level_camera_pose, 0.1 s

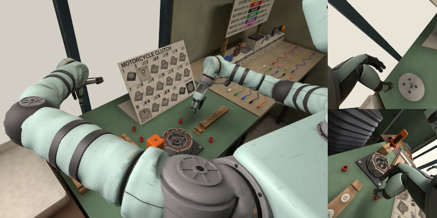R 180 593 700, 0 100 0, -65 0 -76, 15, tips 12 20 104, 13 59 105, 5 37 62. L -299 520 638, 0 100 0, 57 0 -82, 40, tips 13 -13 104, 20 -66 105, 6 -65 105. Base. Camera 709, 4 65 76, 100 -6 0
R545648425500600500435500424015t500500500i500500500m500500500 L425630409500600500557500418040t500500500i500500500m500500500 B500500500

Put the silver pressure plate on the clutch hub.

Ri500499500 L425639410500600500557500418040m500501500
